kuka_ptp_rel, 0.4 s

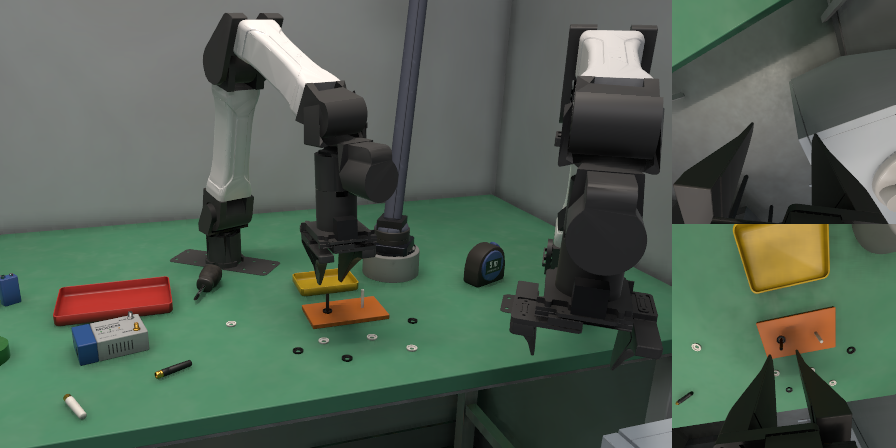R joints 58 12 103 62 90 22, 200 -43 67, 2 4 -100, -59 80 2, 30. L joints 0 25 76 79 89 0, 396 295 111, -1 -2 -100, 0 100 -2, 75. Camera 1029 255 443, -90 -31 -32, -33 94 1

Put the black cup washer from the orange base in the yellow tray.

R: PTP_REL {A1 0.00, A2 1.51, A3 0.36, A4 -0.95, A5 0.07, A6 -0.10}
